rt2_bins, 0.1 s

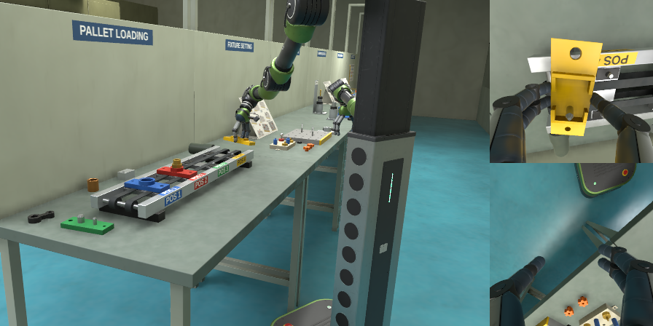R 397 -439 166, 0 0 -100, 21 98 0, 80, tips 0 -49 145, 12 48 147, -12 48 147. L 621 80 136, 2 15 -99, -37 92 13, 52, tips 0 35 145, 12 -35 146, -12 -35 146. Base. Camera -990 1308 525, 76 -60 -24, -61 -79 3

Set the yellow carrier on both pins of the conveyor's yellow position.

0 128 128 128 128 128 128 93 128 128 128 128 128 128 128 128 128 128 147 123 119 128 134 179 128 128 128 128 128 128 128 128 128 128 128 128
